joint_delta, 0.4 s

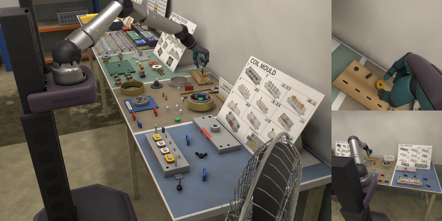R joints -33 68 -22 54 2 26 31, 757 254 76, 3 -1 -100, 100 -4 3, 10, tips 15 29 124, 15 65 125, 6 44 74, -10 40 66, -22 39 59. Torso joints 694. Base. Camera 46 -1335 706, 26 85 -46, 95 -32 -4

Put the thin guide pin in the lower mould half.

R514560513381502548494501t500500500i501500500m500500500r500500500l501500499
